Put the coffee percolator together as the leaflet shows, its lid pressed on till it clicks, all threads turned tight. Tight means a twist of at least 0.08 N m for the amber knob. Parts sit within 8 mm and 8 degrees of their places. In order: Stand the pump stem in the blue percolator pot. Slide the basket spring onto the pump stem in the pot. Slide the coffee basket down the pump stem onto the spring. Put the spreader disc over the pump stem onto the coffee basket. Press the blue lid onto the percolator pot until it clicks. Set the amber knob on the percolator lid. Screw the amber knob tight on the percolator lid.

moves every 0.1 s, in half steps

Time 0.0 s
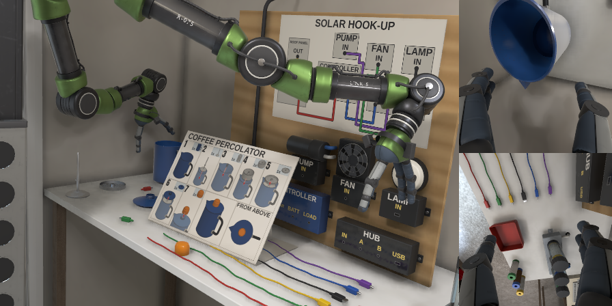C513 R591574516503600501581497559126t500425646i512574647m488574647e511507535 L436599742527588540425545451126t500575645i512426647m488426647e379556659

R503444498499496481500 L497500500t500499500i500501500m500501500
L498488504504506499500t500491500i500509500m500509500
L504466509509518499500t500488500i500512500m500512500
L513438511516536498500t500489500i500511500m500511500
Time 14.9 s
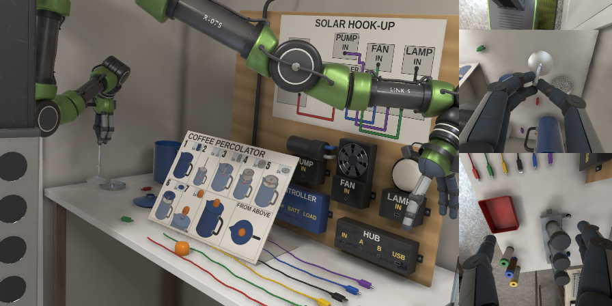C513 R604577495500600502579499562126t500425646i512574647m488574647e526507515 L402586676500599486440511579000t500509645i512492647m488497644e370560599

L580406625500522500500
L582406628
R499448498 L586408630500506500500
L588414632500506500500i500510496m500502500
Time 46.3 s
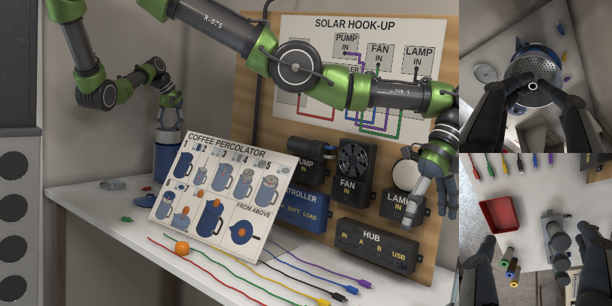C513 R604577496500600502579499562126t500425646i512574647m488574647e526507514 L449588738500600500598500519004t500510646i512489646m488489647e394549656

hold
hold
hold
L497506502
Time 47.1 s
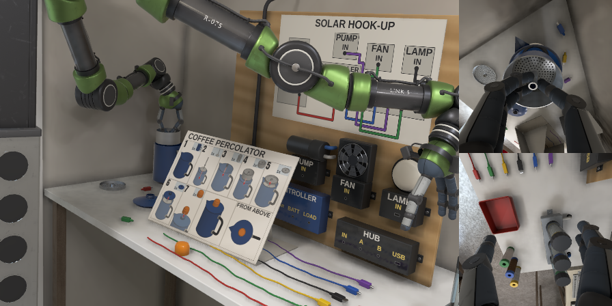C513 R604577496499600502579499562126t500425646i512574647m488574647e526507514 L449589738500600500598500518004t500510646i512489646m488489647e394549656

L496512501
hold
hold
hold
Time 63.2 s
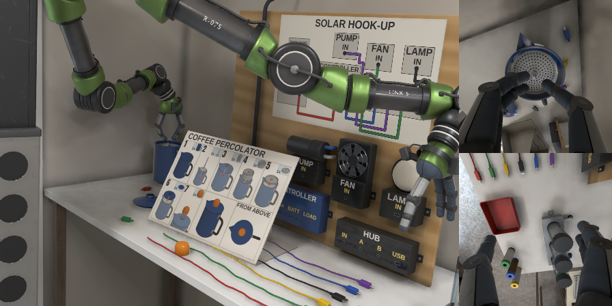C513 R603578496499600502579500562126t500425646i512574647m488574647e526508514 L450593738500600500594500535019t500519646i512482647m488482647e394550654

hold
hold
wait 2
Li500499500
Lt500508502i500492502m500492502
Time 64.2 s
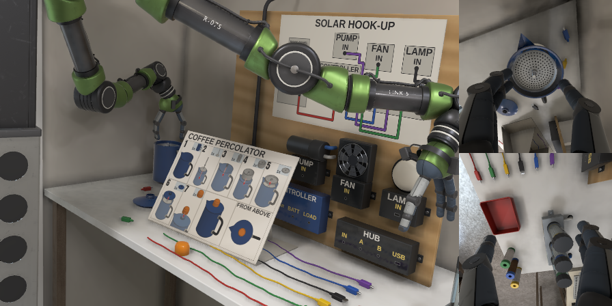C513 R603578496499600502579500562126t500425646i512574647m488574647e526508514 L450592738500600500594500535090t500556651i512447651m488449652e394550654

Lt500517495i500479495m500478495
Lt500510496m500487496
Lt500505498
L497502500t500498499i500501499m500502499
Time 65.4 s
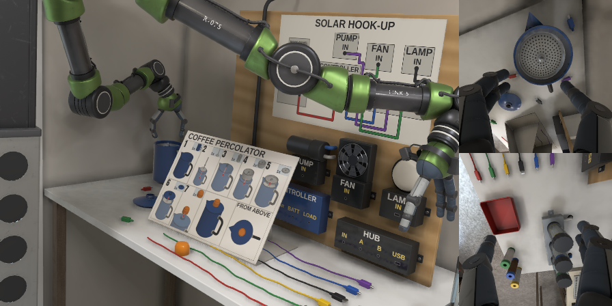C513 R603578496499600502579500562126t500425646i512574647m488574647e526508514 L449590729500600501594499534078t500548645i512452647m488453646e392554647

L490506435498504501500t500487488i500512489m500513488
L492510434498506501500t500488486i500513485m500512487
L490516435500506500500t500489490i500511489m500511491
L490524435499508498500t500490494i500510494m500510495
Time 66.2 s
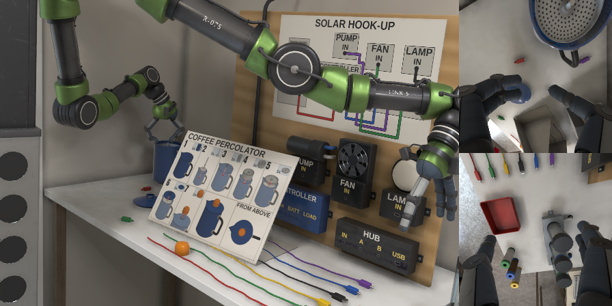C513 R603578496499600502579500562126t500425646i512574647m488574647e526508515 L448595708500600500596500526037t500527629i512473631m488473630e385560630

R510438497 L489540441498508501500t500497499i500503499m500503499
L489542441498508501500t500499500i500501500m500501500
L489544441498508501500t500498500i500502500m500501500
L489544444499508498500t500500501i500500501
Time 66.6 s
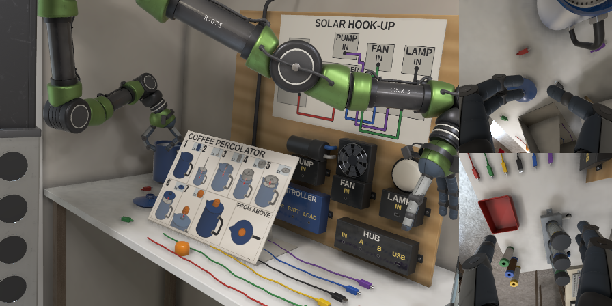C513 R604577495500600502579499562126t500425646i512574647m488574647e526507515 L447601698500600500598500522033t500525629i512475630m488475630e382561622

L489544444499508498500t500498500i500502500m500502500
L489544444499508498500t500500501i500501500m500501500
L491546443500508500500m500500501
L489546444500508500500
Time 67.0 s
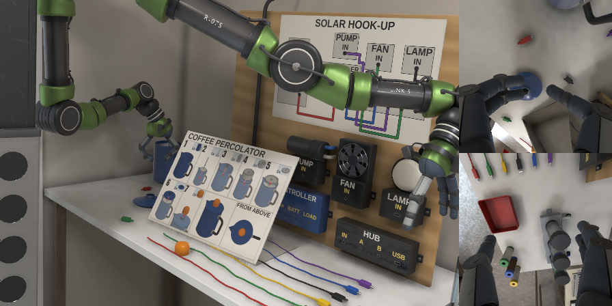C513 R604577495500600502579499562126t500425646i512574647m488574647e526507515 L446607689500600500598500518031t500524629i512476630m488477630e377562614

L490546445500508500500
L490546445
L490546445500506500500
L490546448
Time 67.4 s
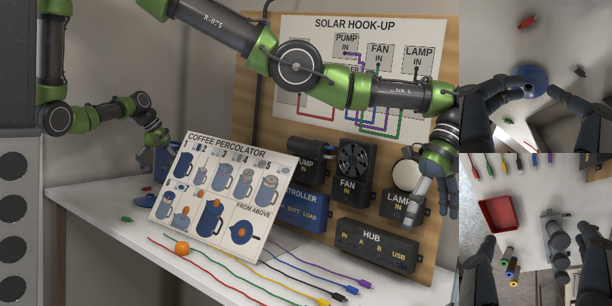C513 R604577495500600502579499562126t500425646i512574647m488574647e526507515 L445614680500600500599500514031t500525629i512476630m488476631e373561607

L489544451499504498500
L491540457
L493534463499504498500
L493530470
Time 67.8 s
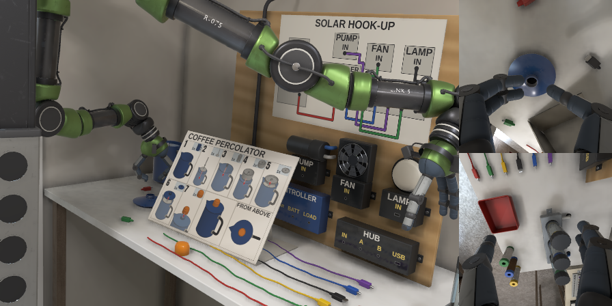C513 R604577495500600502579499562126t500425646i512574647m488574647e526507515 L444620673500600500599500512031t500525629i512476630m488476631e369561603

L494526475
L494524477500502500500
L494518485
R499446498
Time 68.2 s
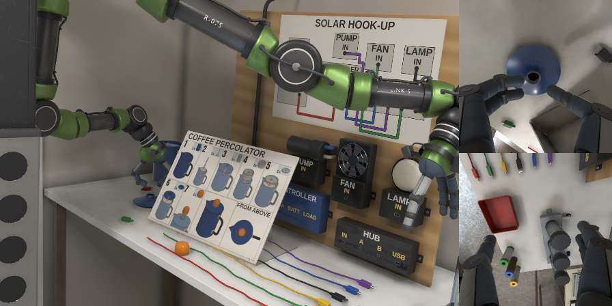C513 R604577495500600502579499562126t500425646i512574647m488574647e526507515 L444624669500600500599500511031t500525629i512476630m488476631e367560601

L494506499
hold
hold
hold
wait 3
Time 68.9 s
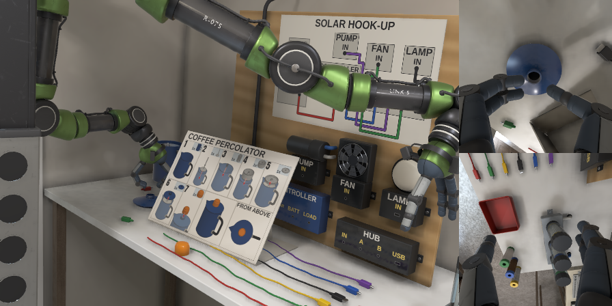C513 R604578495500600502579499562126t500425646i512574647m488574647e526507515 L444624668500600500599500511031t500525629i512476630m488476631e367560601

L494518502498502501500
L492532503
L492544503
L494546505
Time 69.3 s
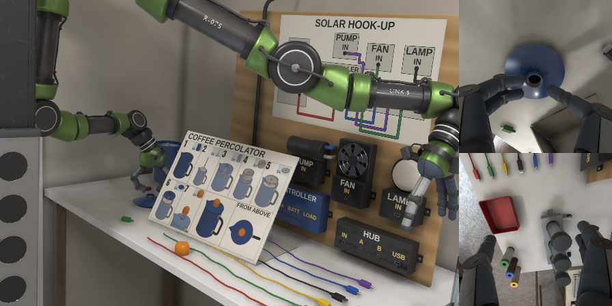C513 R604578495500600502579499562126t500425646i512574647m488574647e526507515 L444629668500600500600500510031t500525629i512476630m488476631e367560601

L495544504
L494536502
L494524502
hold
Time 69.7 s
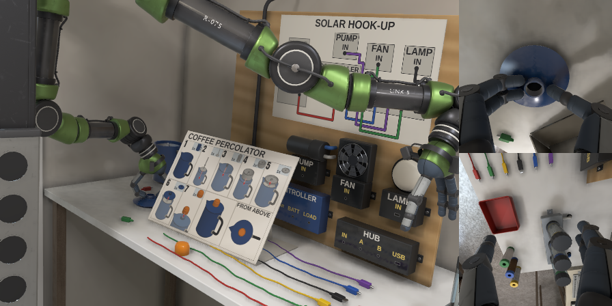C513 R604578495500600502579499562126t500425646i512574647m488574647e526507515 L444633668500600500600500510031t500525629i512476630m488476630e368561602

hold
Lt500496500i500504500m500504500
Lt500495500i500505500m500505500
hold
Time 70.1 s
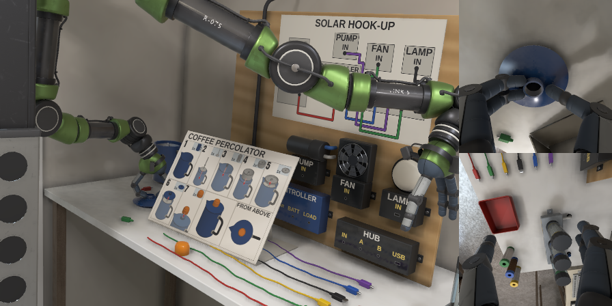C513 R604578495500600502579499562126t500425646i512574647m488574647e526507515 L444633668500600500600500510027t500523630i512479631m488478631e368561602

Lt500495500i500499500m500500501
Lt500495500
Lt500494500
hold
Lt500494499m500501499
Lt500494499
Lt500494499
Lm500501500
Lt500494500i500501500
hold
Lt500494499m500501499
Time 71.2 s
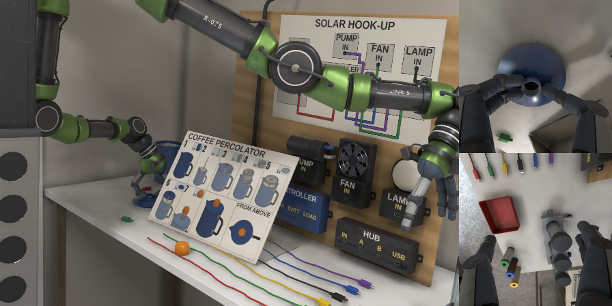C513 R604578495499600502579499562126t500425646i512574647m488574647e526507515 L445633669501600500600499510024t500517630i512475631m488475632e368561602

Lt500494499
Lt500494499i500501499
Lt500497499i500503499m500503499
Lt500495497i500506498m500506498
Lt500492495i500508497m500508497
Lt500491495i500508497m500508497
hold
Lt500493496
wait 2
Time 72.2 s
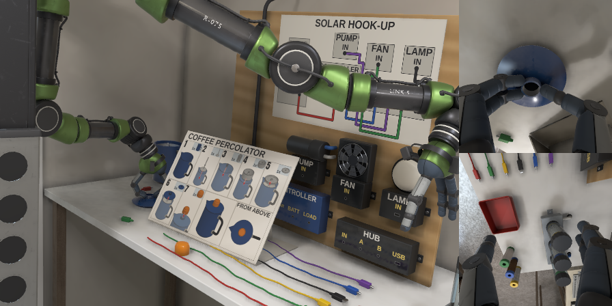C513 R604578495500600502579499562126t500425646i512574647m488574647e526507515 L444633669500600500599500510021t500515628i512476631m488476631e368561602

R502442499 L493488500
L494468505
L496444518
L499428536
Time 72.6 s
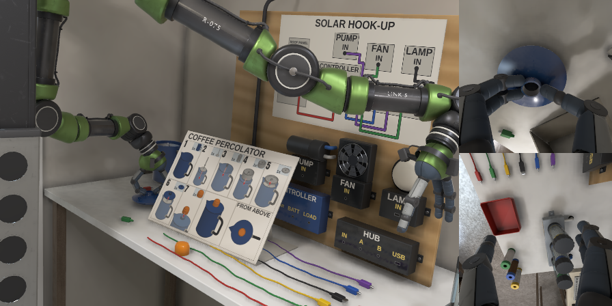C513 R602579496498600502579500562126t500425646i512574647m488574647e525509515 L444629669500600500600500510021t500515628i512477631m488476631e368561602

L503410559
L509394580
L510382596
L511378603
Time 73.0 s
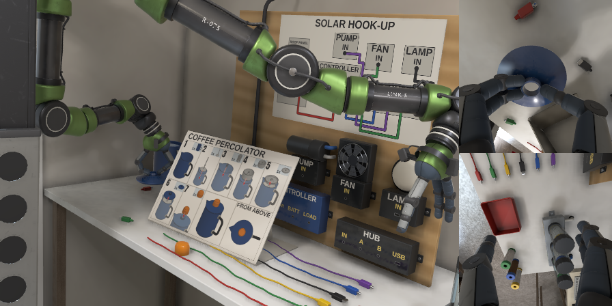C513 R602579496498600502579500562126t500425646i512574647m488574647e525509515 L446614679500600500600500510021t500515628i512477631m488476631e373561608

L510378609
L510382613
L510400626t500493498i500507497m500508497
L511424638
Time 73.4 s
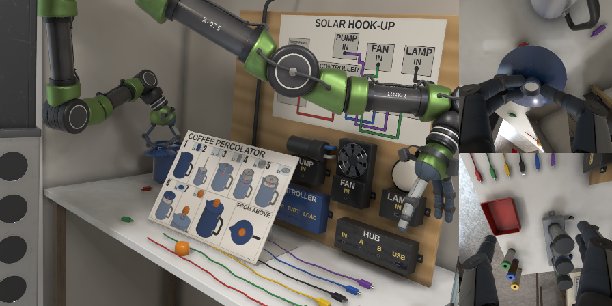C513 R602579496498600502579500562126t500425646i512574647m488574647e525509515 L448595697500600500600500510021t500515628i512477631m488476631e383561624

L511458648
L511486648
L508506630
L505512603
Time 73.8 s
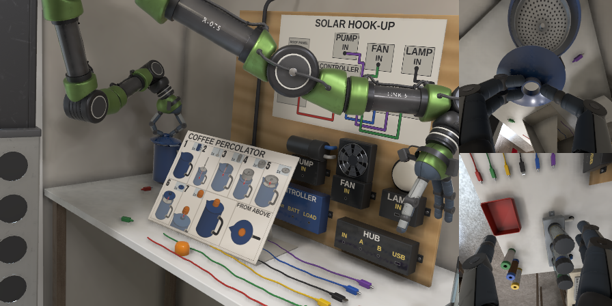C513 R602579496498600502579500562126t500425646i512574647m488574647e525509515 L450590720500600499600500510022t500515630i512477631m488476631e391555643

L501512563
hold
R515432494
hold
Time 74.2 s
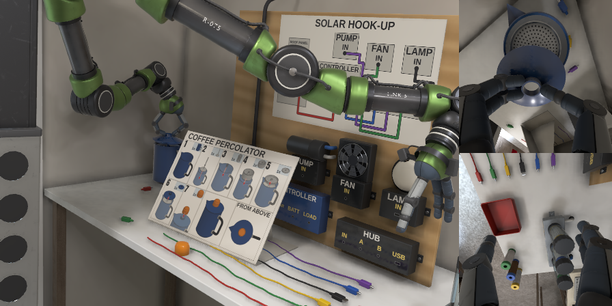C513 R602579496498600502579500562126t500425646i512574647m488574647e525509514 L451592728500600499600500510022t500515630i512477631m488476631e393553649

hold
hold
hold
hold
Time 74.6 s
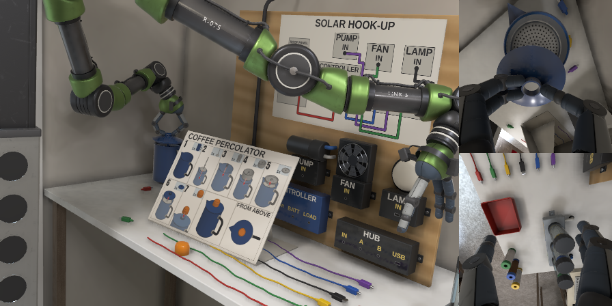C513 R602579495498600502579500562126t500425646i512574647m488574647e525509514 L451591727500600500600500510022t500515630i512477631m488476631e393553649

hold
hold
hold
hold
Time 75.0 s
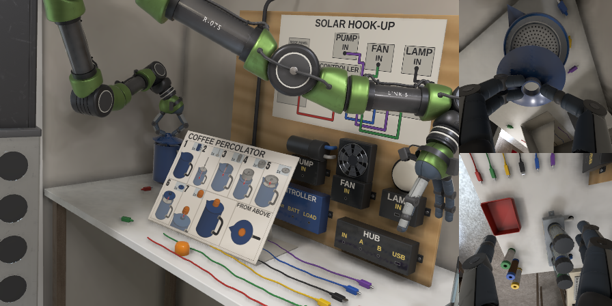C513 R602578496498600502579500562126t500425646i512574647m488574647e525509515 L451592728500600500600500510022t500515630i512477631m488476631e393553649

hold
hold
hold
hold
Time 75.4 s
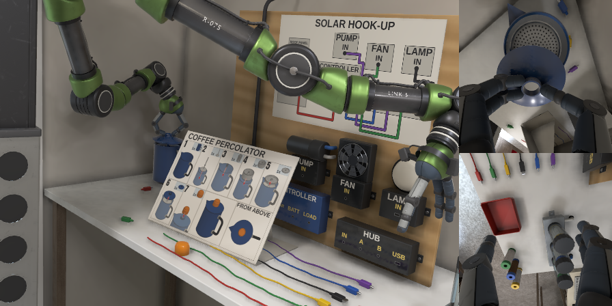C513 R602579495498600502579500562126t500425646i512574647m488574647e525509514 L451592727500600500600500510022t500515630i512477631m488476631e393553649

L496502501
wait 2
L496504518499500498500
L497508537499500496500
L495510555
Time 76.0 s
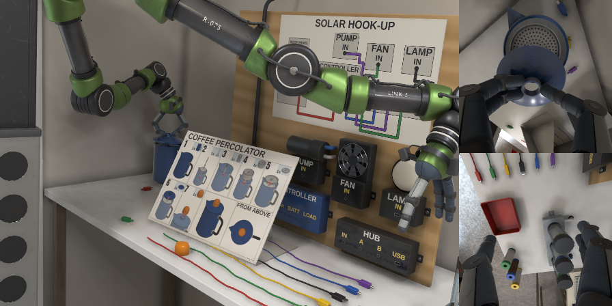C513 R602579496498600502579500562126t500425646i512574647m488574647e525509515 L451592729500600499600500510022t500515630i512477631m488476631e393552651

L494514561500500493500
R513434498 L496518552
L494524536
L496526518
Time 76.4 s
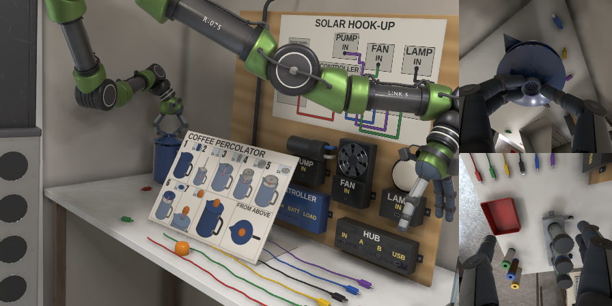C513 R603578496498600502579500562126t500425646i512574647m488574647e525509515 L451595738503600499599497510022t500515630i512477631m488476631e394549657

L496522508
hold
hold
hold
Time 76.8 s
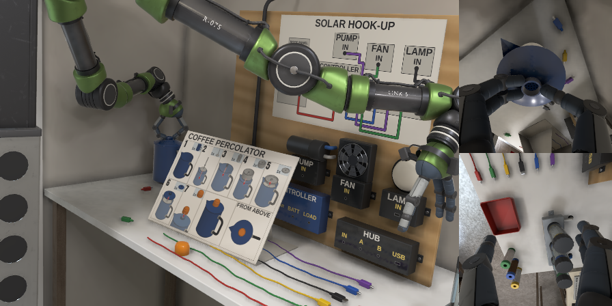C513 R603578496499600502579500562126t500425646i512574647m488574647e525509514 L451597739503600499599497510021t500515630i512477631m488476631e394548657

hold
hold
L497508502
L497510502
L497514500
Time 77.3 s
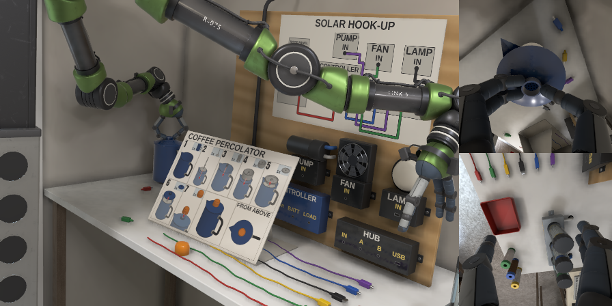C513 R603578496499600502579500562126t500425646i512574647m488574647e525509515 L451597739503600499599497510021t500515629i512477631m488476631e394548658

L497516500
L497520500
L497522500
hold
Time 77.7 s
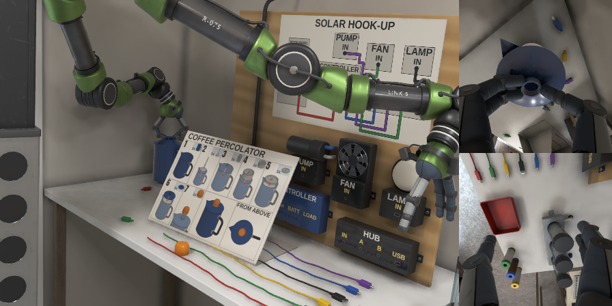C513 R603578495499600502579500562126t500425646i512574647m488574647e525508515 L451597739504600500599496510022t500515629i512476630m488476630e394548658

hold
L496520501
hold
Lt500492496i500507498m500508498
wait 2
L496514501
L496510501
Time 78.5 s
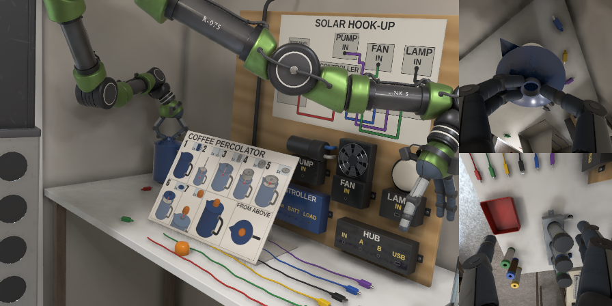C513 R603578495499600502579500562126t500425646i512574647m488574647e525508515 L451597738503600500599497510022t500514628i512476630m488475630e394548658

L496506501
L496500501
L496498501
L496496501
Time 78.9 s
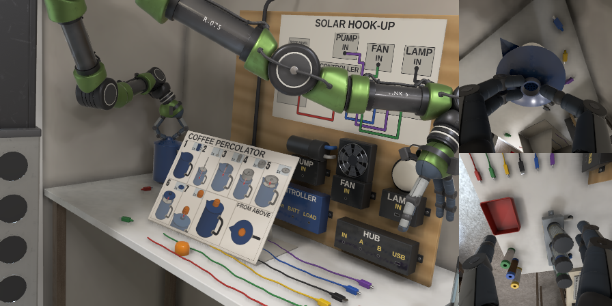C513 R603578496499600502579500562126t500425646i512574647m488574647e525509515 L451597739503600499599497510021t500514629i512476630m488475631e394548658

hold
hold
hold
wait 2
L497502500
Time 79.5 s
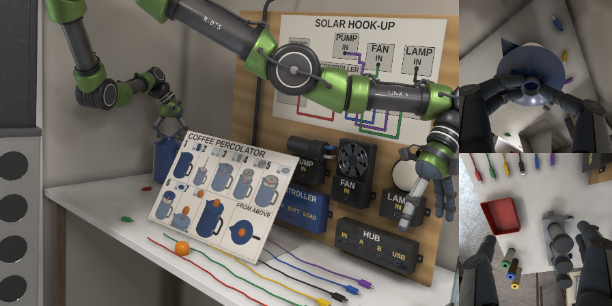C513 R603578496498600502579500562126t500425646i512574647m488574647e525509514 L451597739504600499599497510020t500514628i512476631m488475631e394548657

L497504500t500495497i500506497m500506497
L492504499t500498499i500502499m500502499
L487504499t500501500i500499500m500499500
L484506499t500502500i500498500m500498500
Lt500503500i500496500m500496500
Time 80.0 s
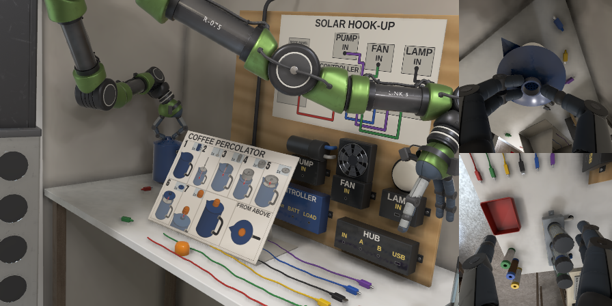C513 R603578495498600502579500562126t500425646i512574647m488574647e525509514 L450597738504600499599497510024t500516629i512475631m488474631e394549657

Lt500504500i500495500m500495500
Lt500511500m500494500
Lt500511501i500500499m500497500
L496504501t500510501i500503500m500502500
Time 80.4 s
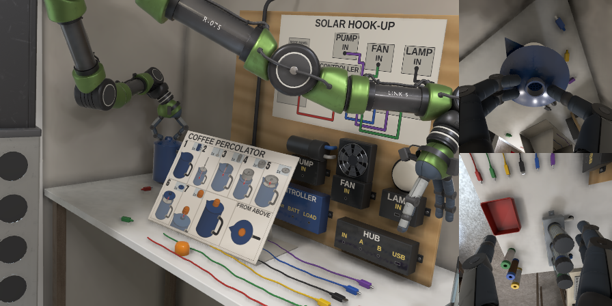C513 R602578496498600502579500562126t500425646i512574647m488574647e525509515 L449597738503600499599497510039t500527629i512472631m488469631e393549657

Lt500503501m500505500
Lt500499500m500506499
Lt500497500i500502500m500505499
Lm500504499
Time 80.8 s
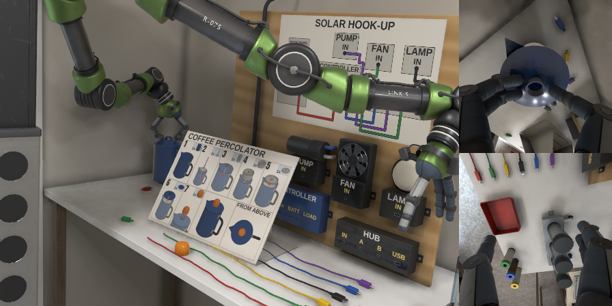C513 R603578496499600502579500562126t500425646i512574647m488574647e525509515 L449597738503600499599497510035t500527630i512474631m488475630e393549657

Lm500501500
hold
L497490502i500502499m500499500
L497470502
L497450502i500501500
L496438501
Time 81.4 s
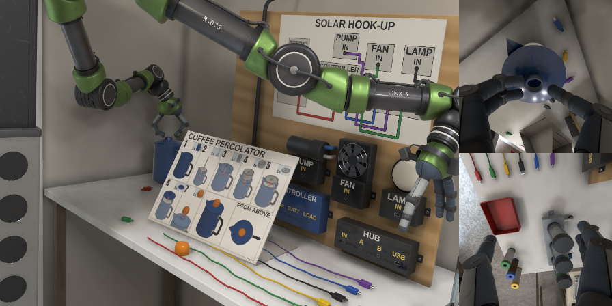C513 R603578496499600502579500562126t500425646i512574647m488574647e525509514 L450594738503600499599497510034t500526630i512476630m488475630e394548657

R512436496 L496446501i500499500
L496466501i500499500
hold
L496496501
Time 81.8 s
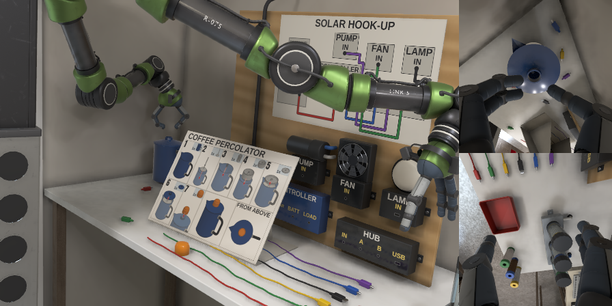C513 R604578495499600502579499562126t500425646i512574647m488574647e526508514 L450587738503600499599497510034t500526630i512475630m488475630e394548658

hold
hold
hold
Lt500502502i500498502m500498502
Lt500513511i500488511m500488511
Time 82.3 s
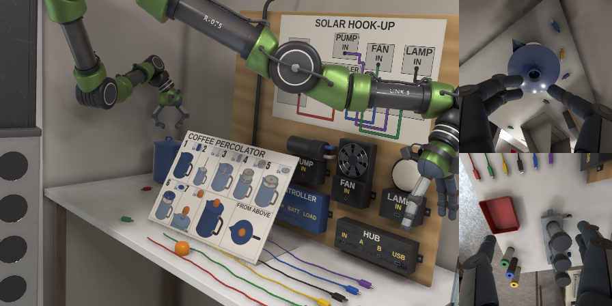C513 R604578496499600502579499562126t500425646i512574647m488574647e526507514 L450586738503600499599497510037t500528631i512474632m488474632e394548658

Lt500530517i500470517m500470517
Lt500541513i500463514m500463514
Lt500534505i500468506m500468506
Lt500520500
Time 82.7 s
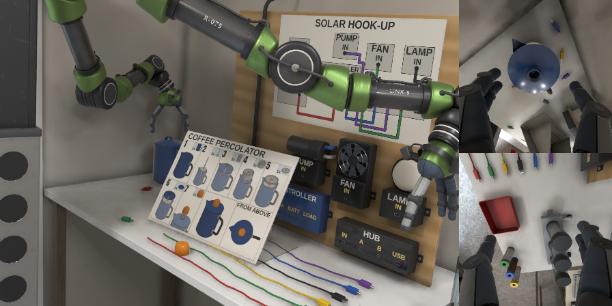C513 R604578495499600502579499562126t500425646i512574647m488574647e526507514 L450586738503600499599497510119t500569646i512434648m488434648e394548658

Lt500509499i500489499m500489499
Lm500494499
Li500497499
L494502485500502500500t500491500i500509500m500509500
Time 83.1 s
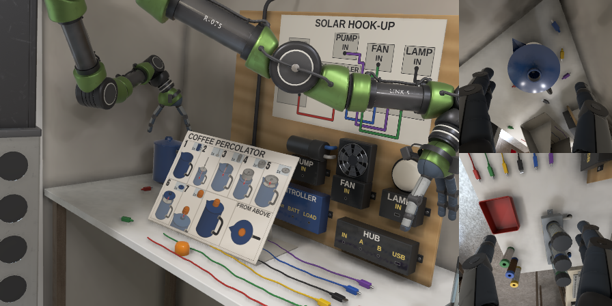C513 R604578495499600502579499562126t500425646i512574647m488574647e526507514 L450586738503600499599497510126t500575646i512427647m488426647e394548658

L488504459500506500500t500488500i500512500m500512500
L481506420500510500500t500489499i500511499m500511499
L475506383500516500500t500490499i500510499m500510499
L469508352500520500500t500489500i500511500m500511500
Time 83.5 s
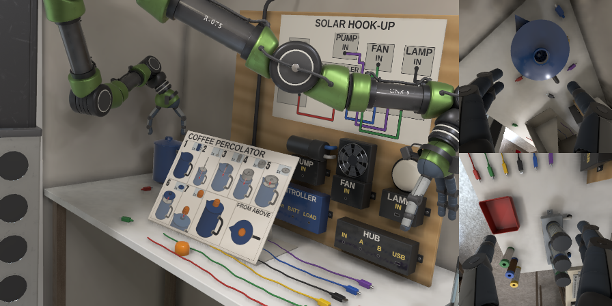C513 R604578496499600502579499562126t500425646i512574647m488574647e526507514 L447587726503600500600497504101t500560645i512442647m488442647e391552650

L467508334498522501500t500488500i500512500m500512500
L466510327498522501500t500488500i500512500m500512500
L467512324498524501500t500488500i500512500m500512500
L470514325498524501500t500488500i500512500m500512500
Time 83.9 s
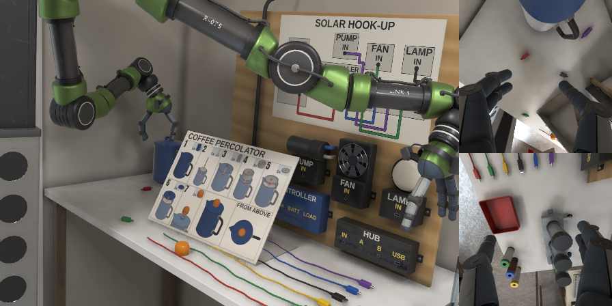C513 R604578495499600502579499562126t500425646i512574647m488574647e526507514 L443588698503600500600497492072t500545646i512456647m488456647e384560629

L472516325498524501500t500499500i500501500m500501500
L476518327498524501500t500494500i500505500m500504500
L480520325498522501500t500499500i500501500m500501500
L484522324498522501500t500493500i500505500m500505500
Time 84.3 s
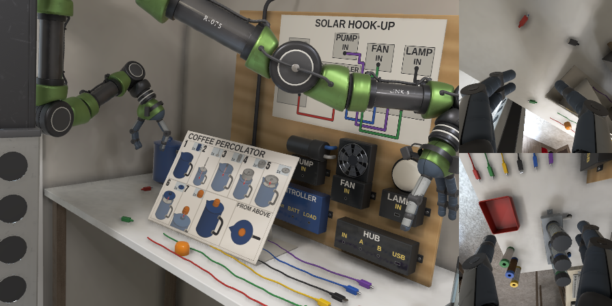C513 R604578496500600502579499562126t500425646i512574647m488574647e526507515 L441590670502600500598498479063t500540646i512461647m488460647e374561608

L491526324498520501500t500497500i500503500m500503500
L501534327497520500500t500496500i500503500m500503500
L514540332497520500500t500491498i500507499m500507499
L528546337497520500500t500497500i500502500m500502500
